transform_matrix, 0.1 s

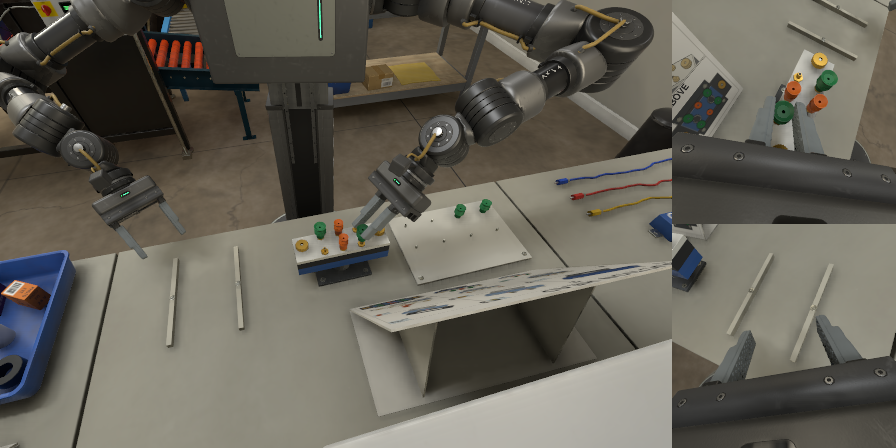R 470 -250 915, 53 55 -65, 71 -71 -1, 72. L 482 154 959, 35 -65 -68, -88 -47 0, 21. Camera 867 92 1429, -64 2 -76, 2 100 0
right matrix: 0.461 0.709 0.533 0.470 0.452 -0.705 0.547 -0.250 0.764 -0.011 -0.646 0.915; gripper: 0.072
left matrix: 0.322 -0.881 0.347 0.482 -0.597 -0.473 -0.648 0.154 0.735 0.001 -0.678 0.959; gripper: 0.021

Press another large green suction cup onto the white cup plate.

left matrix: 0.322 -0.881 0.347 0.482 -0.597 -0.473 -0.648 0.154 0.735 0.002 -0.678 0.957; gripper: 0.000
